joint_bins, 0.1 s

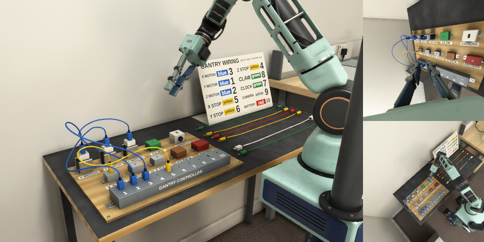R joints -25 36 -45 91 62 95 -47, 513 134 239, -13 70 -70, 18 -68 -71, 21. Torso joints 307. Base. Camera -309 676 514, 76 -53 -37, -58 -82 -1

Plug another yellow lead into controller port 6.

135 137 124 124 133 136 148 39 129 128 128 128
